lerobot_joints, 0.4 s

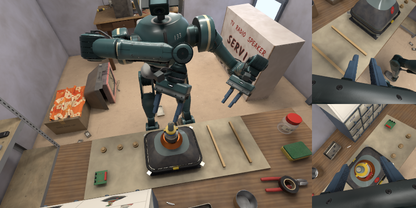R joints 122 12 -102 90 -92 100 112, 509 -71 310, 45 -38 -81, -64 -76 0, 71. L joints 12 40 11 127 -98 96 -26, 399 237 164, 35 -61 -71, -87 -49 0, 26. Torso joints 317. Base. Camera 841 -110 760, -65 2 -76, 14 99 -9
{"right_j1.pos": 121.7, "right_j2.pos": 12.2, "right_j3.pos": -102.2, "right_j4.pos": 90.1, "right_j5.pos": -92.1, "right_j6.pos": 99.9, "right_j7.pos": 111.8, "right_grip.pos": 64, "left_j1.pos": 11.8, "left_j2.pos": 40.4, "left_j3.pos": 11.5, "left_j4.pos": 126.8, "left_j5.pos": -98.5, "left_j6.pos": 96.4, "left_j7.pos": -26.1, "left_grip.pos": 23, "t1.pos": 317.0, "forward.pos": 0.0, "left.pos": 0.0, "turn_left.pos": 0.0}

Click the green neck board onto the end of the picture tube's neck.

{"right_j1.pos": 123.2, "right_j2.pos": 30.8, "right_j3.pos": -105.4, "right_j4.pos": 102.5, "right_j5.pos": -100.2, "right_j6.pos": 90.6, "right_j7.pos": 97.2, "right_grip.pos": 64, "left_j1.pos": 11.9, "left_j2.pos": 40.4, "left_j3.pos": 11.5, "left_j4.pos": 126.8, "left_j5.pos": -98.4, "left_j6.pos": 96.5, "left_j7.pos": -26.0, "left_grip.pos": 23, "t1.pos": 316.3, "forward.pos": 0.0, "left.pos": 0.1, "turn_left.pos": 0.0}
